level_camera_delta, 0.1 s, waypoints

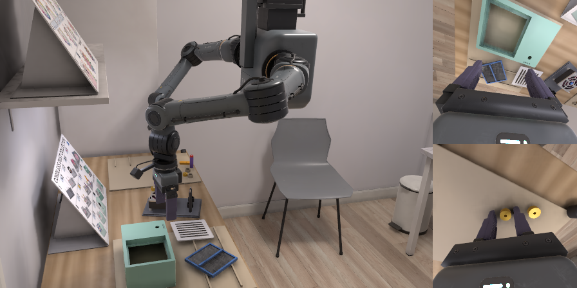R -259 811 1883, 0 100 0, 64 0 77, 38. L -134 615 1055, 0 100 0, -41 0 91, 94. Base. Camera 1653, 1 36 93, 100 -2 0

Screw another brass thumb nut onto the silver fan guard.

R500499501500500500500 L500500500500499501500 B500500500
